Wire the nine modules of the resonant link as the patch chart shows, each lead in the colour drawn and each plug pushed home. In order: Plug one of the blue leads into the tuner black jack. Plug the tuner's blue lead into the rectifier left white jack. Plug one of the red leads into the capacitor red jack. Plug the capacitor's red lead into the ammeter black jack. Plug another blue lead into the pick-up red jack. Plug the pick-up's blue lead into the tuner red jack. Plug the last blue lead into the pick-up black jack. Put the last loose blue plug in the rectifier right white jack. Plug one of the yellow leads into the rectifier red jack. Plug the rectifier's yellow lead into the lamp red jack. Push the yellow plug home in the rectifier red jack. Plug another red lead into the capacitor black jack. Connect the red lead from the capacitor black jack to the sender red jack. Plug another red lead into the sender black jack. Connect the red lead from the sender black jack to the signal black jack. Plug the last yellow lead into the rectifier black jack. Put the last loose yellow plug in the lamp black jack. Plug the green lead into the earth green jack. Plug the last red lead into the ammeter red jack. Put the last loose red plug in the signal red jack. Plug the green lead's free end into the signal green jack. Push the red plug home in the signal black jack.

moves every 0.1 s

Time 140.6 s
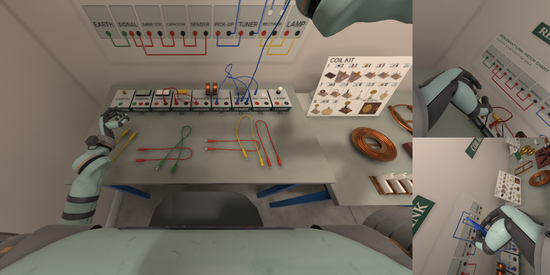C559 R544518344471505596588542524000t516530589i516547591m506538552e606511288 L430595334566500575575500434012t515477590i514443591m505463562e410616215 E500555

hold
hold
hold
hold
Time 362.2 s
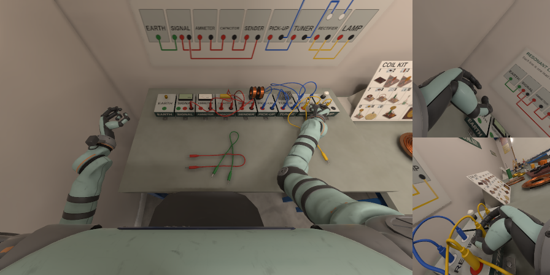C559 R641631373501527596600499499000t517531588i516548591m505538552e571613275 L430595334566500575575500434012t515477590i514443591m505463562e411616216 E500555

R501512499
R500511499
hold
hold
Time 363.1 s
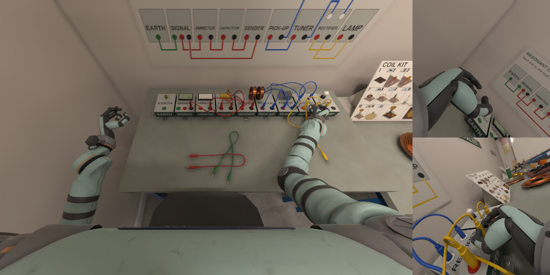C559 R641631373501527596600499499000t518531588i516548591m505538552e572613275 L430595334566500575575500434012t515477590i514443591m505463562e410616216 E500555

R499499499t499513494i503486491m500500502
Rt498501500i500498497m500500505
Rt497493502i499507500m500497507
Rt497491502i499509500m500499506
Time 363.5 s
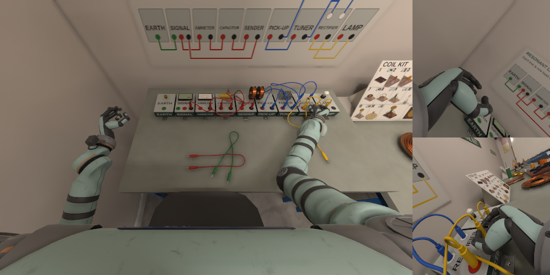C559 R640631373501527596600499499003t516528590i515551591m505536558e570613274 L430595334566500575575500434012t515477590i514443591m505463562e410616216 E500555

Rt497491502i499508501m500500503
Rt499496501i499507501m500501504
Rt500499500m500501504
hold
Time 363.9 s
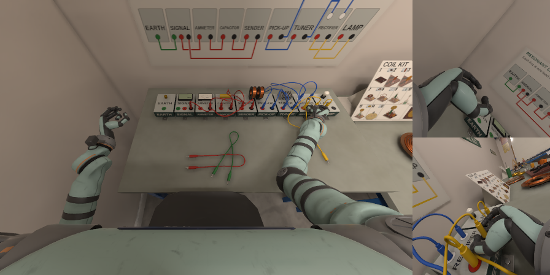C559 R640632372501527596600499499013t514522591i514558592m505537563e570613274 L430595334566500575575500434012t515477590i514443591m505463562e410616215 E500555

R501497496
R501495491m500500501
R500492483i500499500
R500488477m500500499
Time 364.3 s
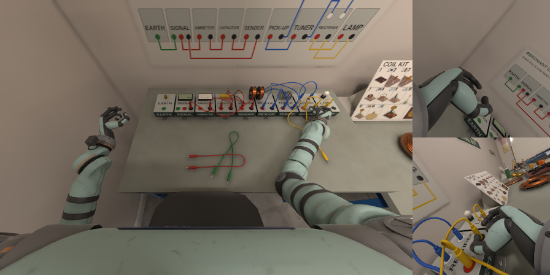C559 R640629367501527596600500499013t514522591i514559592m505537564e569615270 L430595334566500575575500434012t515477590i514443591m505463562e410616215 E500555

R500483473500500500500i500498500
R500479471i500498500
R500474470e498510476
R500472469500500500500
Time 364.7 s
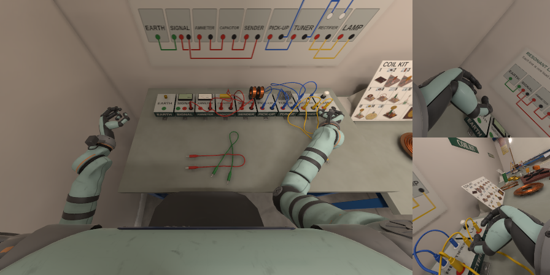C559 R640620354501528596600500499012t514522591i514557592m505537563e567620261 L430595334566500575575500434012t515477590i514443591m505463562e410616216 E500555

R500474470498500500500
R500477473495499499500
R499483477491499499500
R498490480487499499500
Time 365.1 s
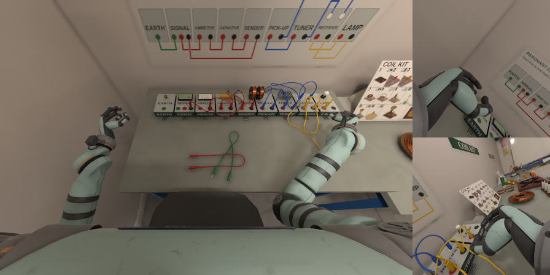C559 R639612343501538592600499499012t514522591i514557592m505537563e566622255 L430595334566500575575500434012t515477590i514443591m505463562e410616216 E500555

R498494481484498499500e510501492
R498496482483498499500e518501489
R499497482482498499500e520500490
R499497482482498499500e520499493
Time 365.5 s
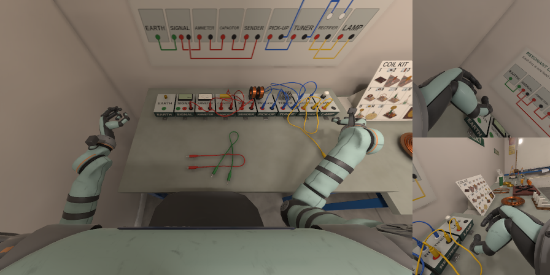C559 R638612335499561579600498503012t514522591i514557592m505537563e572622251 L430595334566500575575500434012t515477590i514443591m505463562e410616216 E500555

R498498483482498499500e519498493
R497501483482498499500e519497494
R498502482482498499500e518497494
R498503483482498499500e517497497
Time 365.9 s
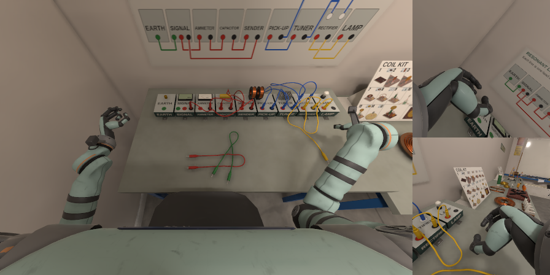C559 R637614327499580560600497506012t514522591i514557592m505537563e580621247 L430595334566500575575500434012t515477590i514443591m505463562e410616216 E500555

R497503483482498499500e510497502
R498503483482499499500e503498507
R498504483482499499500e500498509
R497506483481498499500e499498508
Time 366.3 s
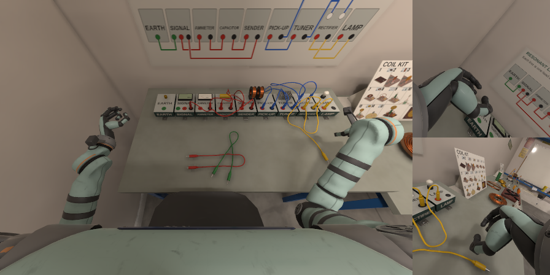C559 R636617319499593536600497509012t514522591i514557592m505537563e582620249 L430595334566500575575500434012t515477590i514443591m505463562e410616216 E500555

R497510483481498499500
R497514484482498499500
R497518484483499499500
R498519485485499499500
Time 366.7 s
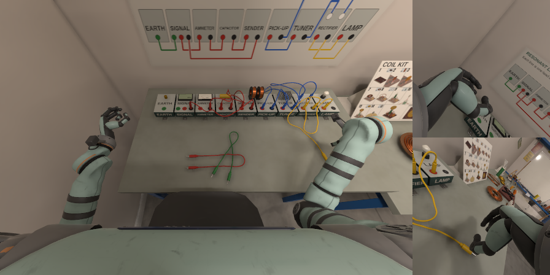C559 R635624311500599510599499511012t514522591i514557592m505537563e581621249 L430595334566500575575500434012t515477590i514443591m505463562e410616216 E500555

R499514489489499499500
R499509493492499500500
R499504496
hold
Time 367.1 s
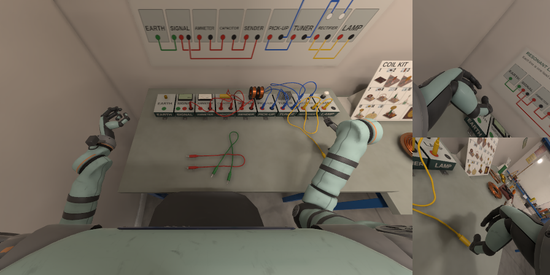C559 R634628308500600500599500513012t514522591i514557592m505537563e580621248 L430595334566500575575500434012t515477590i514443591m505463562e410616216 E500555

hold
hold
R500504499
R500510498
R500517498e505502486
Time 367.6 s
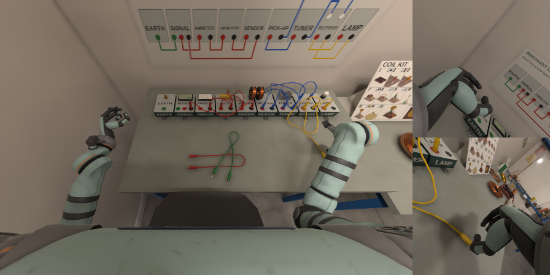C559 R634632308500600500599500513012t514522591i514557592m505537563e580621247 L430595334566500575575500434012t515477590i514443591m505463562e410616216 E500555

R500522499
R500523499
R500520499
R499516499
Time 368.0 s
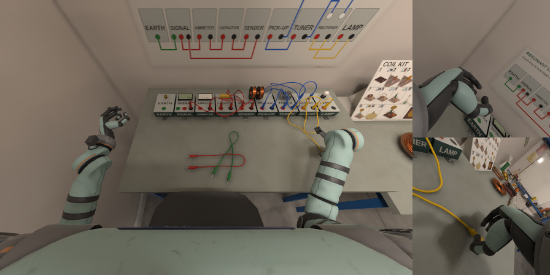C559 R634642308500600500599500513012t514522591i514557592m505537563e582622241 L430595334566500575575500434012t515477590i514443591m505463562e410616216 E500555

R499512499
R500508499
R500504499
R500501499
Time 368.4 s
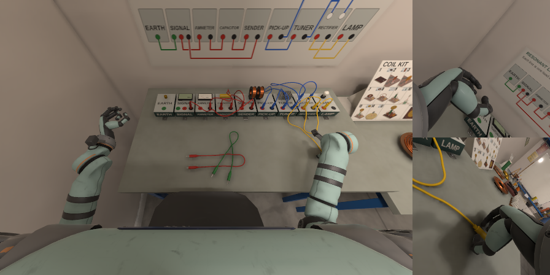C559 R634645308500600500599500513012t514522591i514557592m505537563e582622239 L430595334566500575575500434012t515477590i514443591m505463562e410616216 E500555

hold
Rt500502500i500497500
Rt500504500i500495500
hold
Rt500503500i500495500
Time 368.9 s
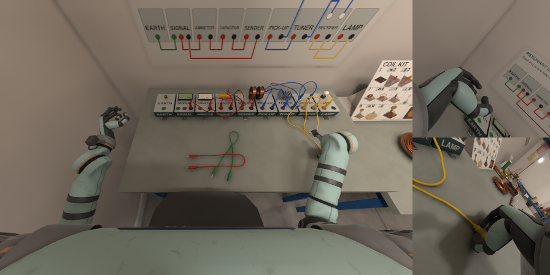C559 R634645308500600500599500513007t514525591i515552591m505537563e582622239 L430595334566500575575500434012t515477590i514443591m505463562e410616216 E500555

Rt500502500i500495501
Rt500502500
Rt500502500i500495500
Rt500501500i500499500
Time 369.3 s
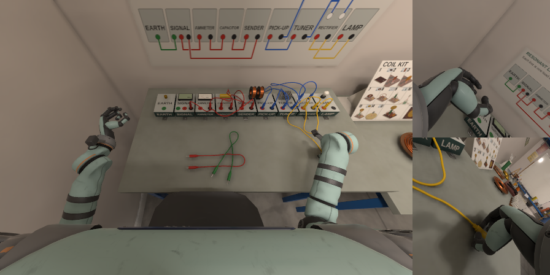C559 R634645308500600500599500513003t514527591i515548592m505537563e582622239 L430595334566500575575500434012t515477590i514443591m505463562e410616216 E500555

Rt501506496i502493496m500500498
Rt502514491i503486490m500500497
Rt503520487i504481486
Rm500500497
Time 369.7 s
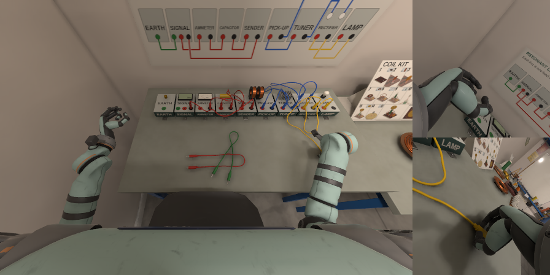C559 R634646308500600500599500513000t515529589i516546590m505537560e582622239 L430595334566500575575500434012t515477590i514443591m505463562e410616216 E500555

Rt503519489i504481487
Rm500500497
hold
Rm500500497
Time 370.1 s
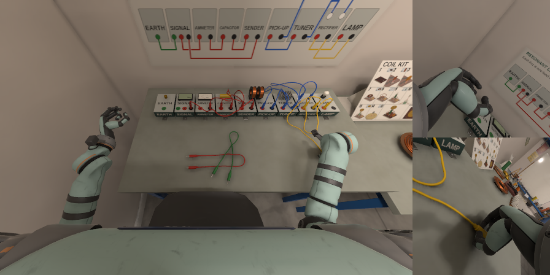C559 R634645308500600500599500513000t514530589i516546591m505537557e582622239 L430595334566500575575500434012t515477590i514443591m505463562e410616216 E500555

R500495499
R500490499
R500482500m500500498e501499506
R500476501e501498511
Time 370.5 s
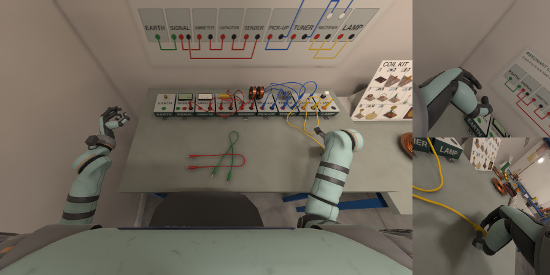C559 R634640308500600501599500513000t514530589i516546591m505537555e582622240 L430595334566500575575501434012t515477590i514443591m505463562e410616216 E500555

R500471506e499497519
R499469513i504481485m500501498e499496527
R500469522
R500470529
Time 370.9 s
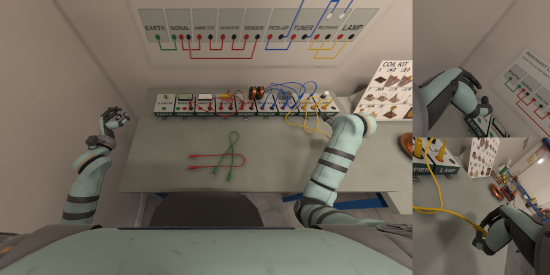C559 R634627316500600501599500513000t514530589i516546591m505538552e582620252 L430595334566500575575500434012t515477590i514443591m505463562e410616216 E500555

R500472531
R500475528
R499480520
R499486512
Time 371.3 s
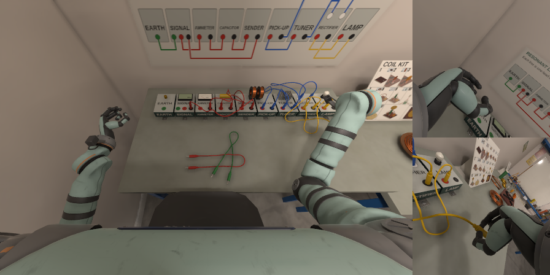C559 R634618327500600500599500513000t514530589i516546591m505538552e582614266 L430595334566500575575500434012t515477590i514443591m505463562e410616215 E500555

R500493506
hold
hold
hold
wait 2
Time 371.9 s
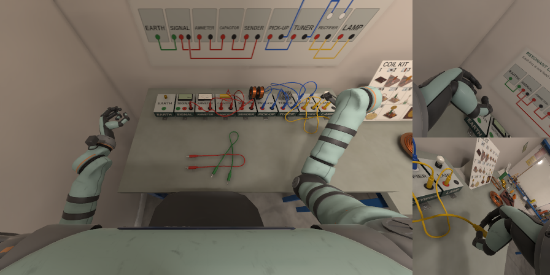C559 R634617328500600500599500513000t514530589i516546591m505538552e582613268 L430595334566500575575500434012t515477590i514443591m505463562e410616215 E500555

B500492500
B500478500
B500465501
B500454501
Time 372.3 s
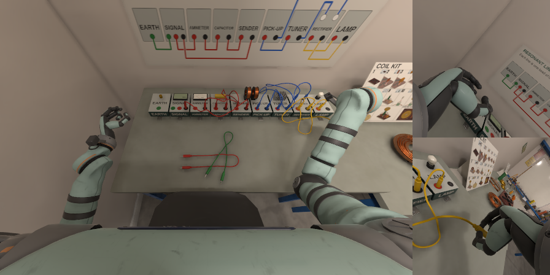C559 R636617328501600500599499513000t514530589i516546591m505538552e583613268 L431595334566500575575500434012t515477590i514443591m505463562e410616216 E500555

B499445500
B499442500
B500445501
B500452501
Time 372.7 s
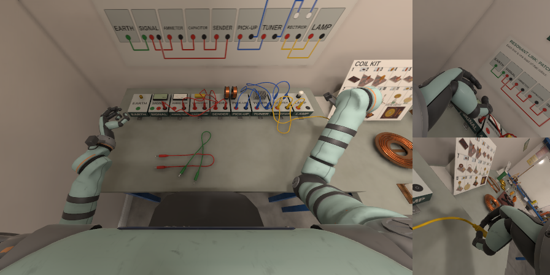C559 R634618328500600501599500513000t514530589i516546591m505538552e578613269 L429595334566500575575501434012t515477590i514443591m505463562e406616216 E500555

B500461501
B500474500
hold
hold
